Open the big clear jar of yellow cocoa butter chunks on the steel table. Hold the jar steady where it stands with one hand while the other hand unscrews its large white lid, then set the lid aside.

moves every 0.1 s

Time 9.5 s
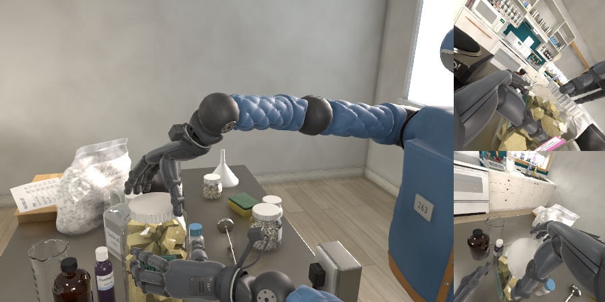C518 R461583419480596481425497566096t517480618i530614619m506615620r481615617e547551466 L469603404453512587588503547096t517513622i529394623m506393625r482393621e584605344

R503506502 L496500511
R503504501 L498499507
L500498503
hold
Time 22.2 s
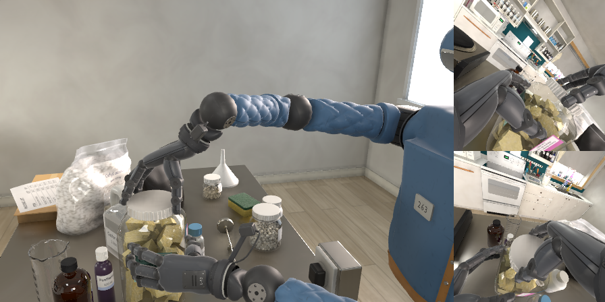C518 R462585420491596475403497523092t517502625i529609622m506611623r482604621e540554486 L466603409453512587588504547096t518510622i529397624m506394625r483402621e582605349

R505498500499471500500
R504498500500471499500
R504499500500472499500
R504499500499472500500
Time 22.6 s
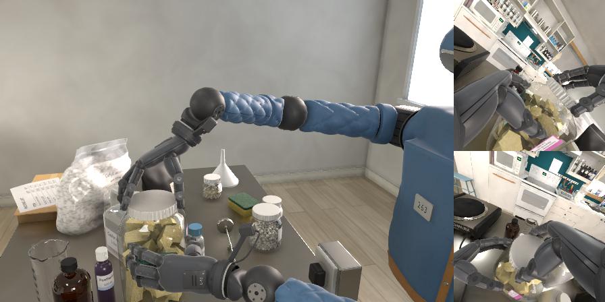C518 R462585421503596473402497482092t516502625i529609622m506611623r482605621e539556494 L466603409453512587588504547096t518510622i529397624m506394625r483402621e582605348

R504499500499473500500
R504499500500475499500
R503499500500478499500 L501498501
R503499500500484500500 L502498501
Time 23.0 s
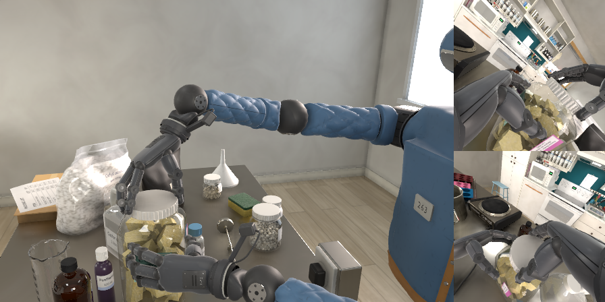C518 R462585422512596475414498450092t516501624i529608622m506611623r482605621e539558491 L466603409453512587588504547096t518510622i529397624m506394625r483402621e582605348

R504499500500490500500
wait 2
Rt503528500i498480505m500487502
Rt501513501i499491503m500494501r500497501
Rt500499500i500501500m500501500r500501500
Ri500501499m500501499
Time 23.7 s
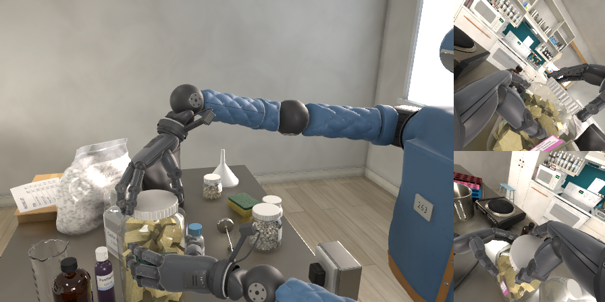C518 R462585422513596476417497445094t516500624i529610622m506612623r482605621e539558489 L466603409453512587588504547096t518510622i529397624m506394625r483402621e582605349

R504499499500499500500t500499500i500501499m500502499r500502500
Rt500499500i500502498m500502498r500502500
Rt500498500i501507496m500504497r500504499
Rt501485496i501511492m500508494r499508495
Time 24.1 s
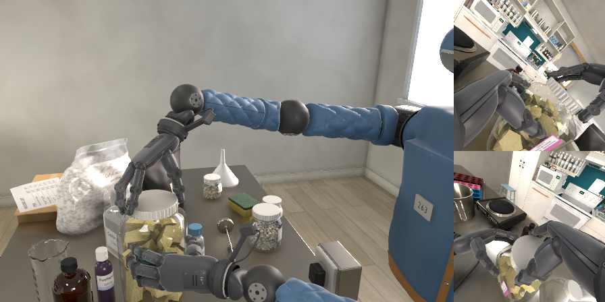C518 R463585422513596476417497444096t515497624i530611621m506615620r482608620e540558488 L466603409452512587588504547096t518510622i529397624m506394625r483402621e582605349

Rt501481493i501512490m500506496r499508495 L501499501
Rt501485494i501505495m500502499
Ri500499500m500498501r500502499
R502498501i499495504m500496502
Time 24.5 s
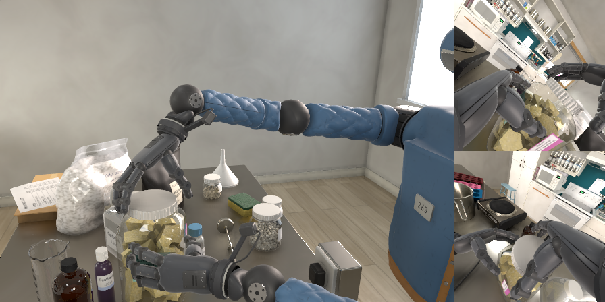C518 R463585422513596476417498444096t516479618i531620614m506619617r481616616e540558488 L466603409452512587588504547095t518508623i529398624m506394625r483402621e582605349

Rm500497502
R501496501500504500500
R498493501500510500500
R498492501500519500500
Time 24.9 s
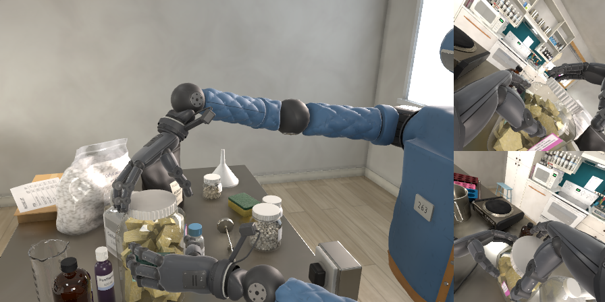C518 R462584422512596475413498450096t516478617i530616618m506616619r481616616e540557488 L466603409452512587588504547094t518507623i529399625m506394625r483402621e582605349

R501494500500527500500t500500499e499492511
R502496499500532500500e502490507
R502497499500535500500
R502499498500536500500
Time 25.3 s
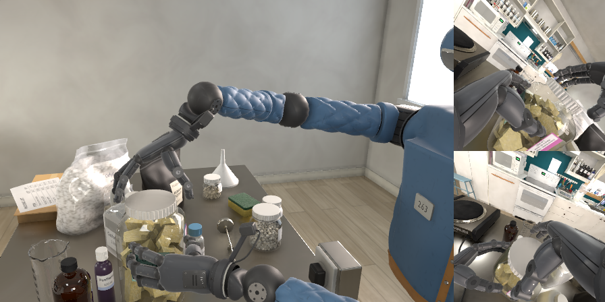C518 R461583421500596473400498495096t517479617i530616618m506616619r481616616e540553492 L466603409452512587588504547094t518507623i529399625m506394625r483402621e582605349

R502499498500536500500
R501500498500536500500
R501502499500534500500
R502504499500529500500
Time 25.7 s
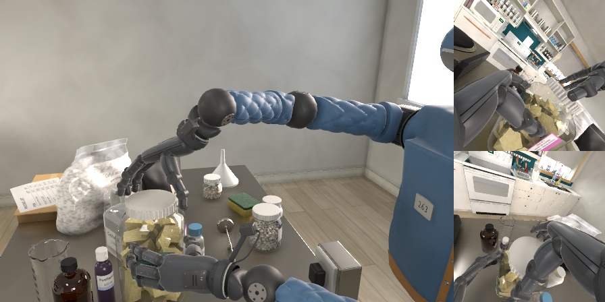C518 R460583421485596477412498547096t517479617i530616618m506616619r481616616e543551478 L466603409452512587588504547094t518507623i529399625m506394625r483402621e582605349

R503505499501521500500
R503504500501512500500
R503502501
Lt499495501i500501500
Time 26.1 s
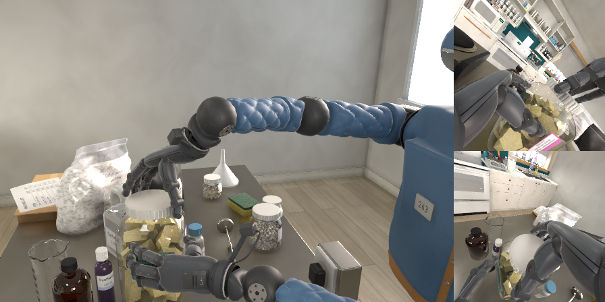C518 R460585420481596481424497564096t517479617i530616618m506616619r481616616e546552468 L466603409452512587588504547093t518507623i529399625m506394625r483402621e582605349

hold
hold
Rt500504503i500496503m500495503r501495503 Li500501501
Rt500509505i499490506m500489505r501489505
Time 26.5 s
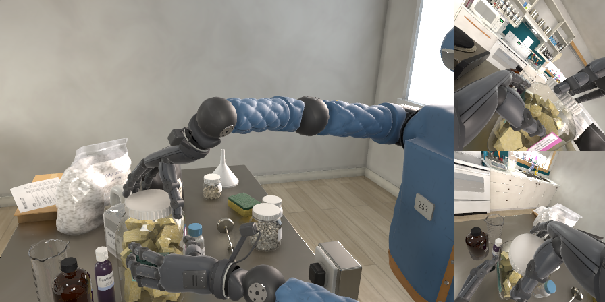C518 R460585420481596481423497564096t517481618i530614619m506614621r481613618e546552468 L466603409452512587588504547093t517506623i529398625m506394625r483402621e582605349

Rt500511505i499488506m500488504r501488504
Rt500505503i500496502m500501499r501489502
R504500499t500503502i500500499r501493501
Rt500507502i500501499m500504498r501493501
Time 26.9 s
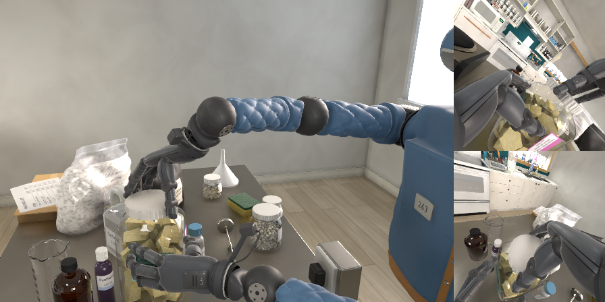C518 R460585421480596481423497564096t517489623i529610621m506613621r482603620e546552468 L466603408452512587588504547093t517506623i529399625m506394625r483402621e582605349

Rt500501500i500497501m500499500r500502501
Rt500508502i499491504m500495502
Rt500520503i499484505m500491502
Rt501532502i498478505m500489502r500495501
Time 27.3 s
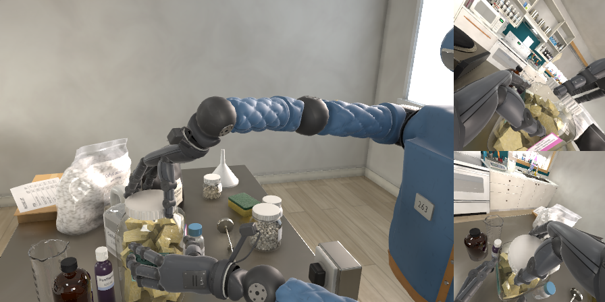C518 R460585421480596481424497564094t516499625i529608623m506610622r482604621e546552468 L466603409452512587588504547093t517506623i529399625m506394625r483402621e582605349

Rt501527501i499479505
Rt502530501i498475506m500486504
R504500499499499499500i498475506r500496501
R505501497499495499500i498475506m500486503
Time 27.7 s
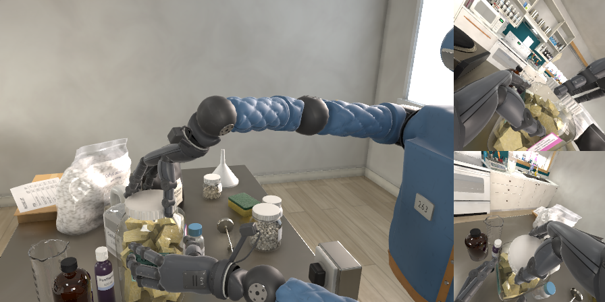C518 R460584420480596481423497564093t516499625i529608623m506610623r482603622e546552468 L466603408452512587588504547093t517506623i529399625m506394625r483402621e582605349

R506502496499489499500
R508502497499483499500 L500499502
R508502497499478499500e490502531
R508501497499474498500e492502529
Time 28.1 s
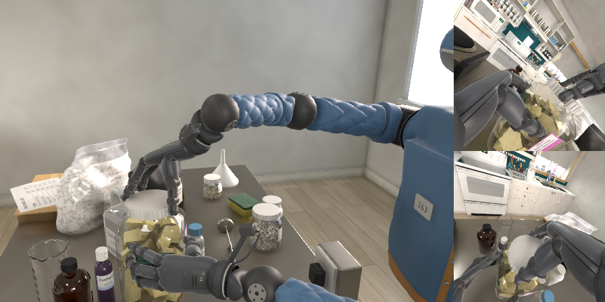C518 R461584421485596476409496541093t516500625i529608623m506610623r482603622e542552480 L466604408453512587588504547094t517507623i529399625m506394625r483402621e582605349

R508501497499472498500e494503527
R507501497499471498500e496507523
R507501497500471498500
R506502497500471498500
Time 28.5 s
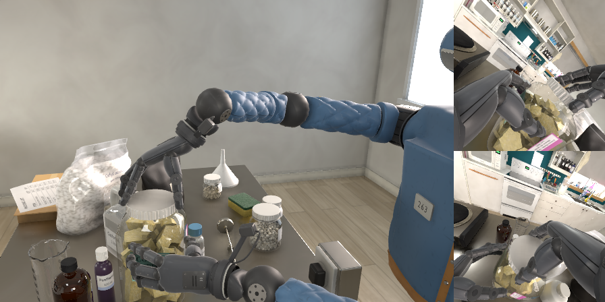C518 R462584421496596473400496501093t515500625i529608623m506610623r482603622e540553492 L466604408453512587588504547094t517507623i529399625m506394625r483402621e582605348

R506502498499471498500
R506502498500471498500
R506502498500472499500t505529501r500496501
R506502498500474499500
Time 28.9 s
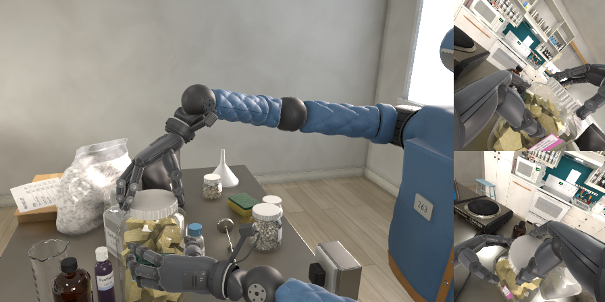C518 R462584422507596473408496462093t515499625i529607623m506610623r482603622e539557494 L466604408453512587588504547094t517508623i529399625m506394625r483402621e582604348

R505502498500479498500t506530501r500496501 L501498502
R505502497501485498500
R506502497501490499500 L502498501
R507502497
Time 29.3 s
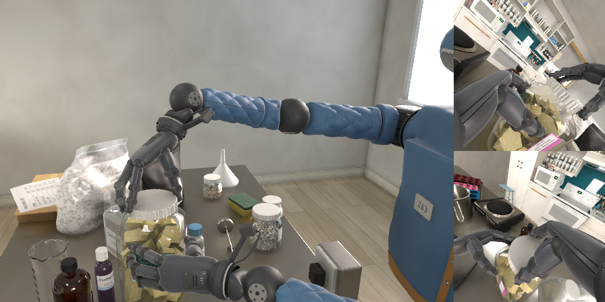C518 R461584422512596475416496445093t516499625i529607623m506610624r482603622e540557488 L466604408453512587588504547094t517507623i529398625m506394625r483402621e582605348

hold
hold
hold
R503499500500500500500
Rt505531501m499488501r499497500
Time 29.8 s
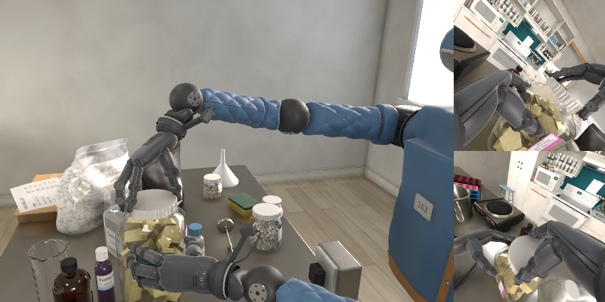C518 R461584423512596474416496445093t517498625i529606623m506609624r482602622e540557489 L466604409453512587588504547093t517506623i529398625m506394625r483402621e582605348

Lt500496501i500502500
hold
R503499500500500500500r499497501
hold
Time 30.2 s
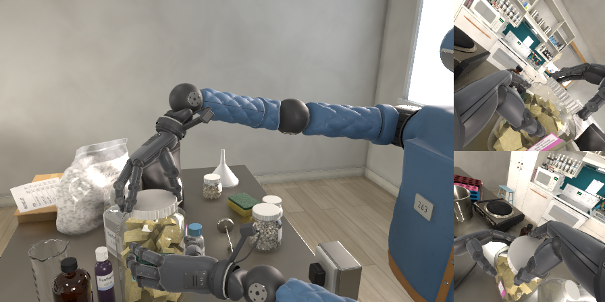C518 R461584423512596474416495445093t517498625i529606623m506609624r483601622e540557489 L466603408453512587588504547093t517507623i529399625m506394625r483402621e582605348

hold
Ri498478505m499490501r499498500
R503499501500500500500
hold
Ri498478505r499497500
hold
Rt502528502i499482505m500491501r499498500
Rt501511502i500493503m500497501r500499500
Rt501500500i500501500m500501500r500501500
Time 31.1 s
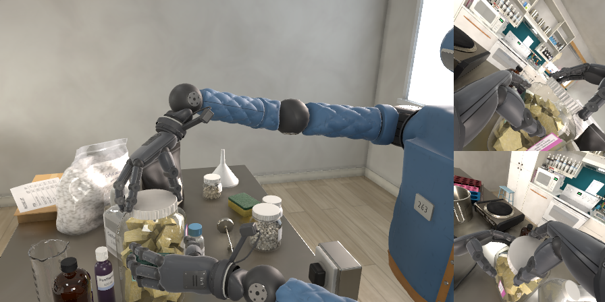C518 R461584423512596474416495445094t517497625i529606623m506609624r483601621e540558489 L466603408453512587588504547093t517507623i529399625m506394625r483402621e582605348

Rt501500500i500502499m500501499 Lt501496501
Rt500499500m500502499r500502500
Rt500499500i500502499m500502498
Rt500496499i501505498m500504497r499505499 Lt500496501
Rt500484493i501510494m500509494r499511495
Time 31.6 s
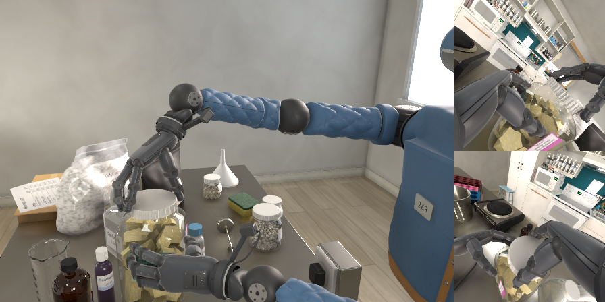C518 R461584423512596474416495445096t517494624i529608622m506612621r482605621e540558489 L466604408453512587588504547093t517506623i529399625m506394625r483402621e582605348

Ri501508494r499511495
Ri501505496m500503498
Ri500501498m500498501
Rm500497502
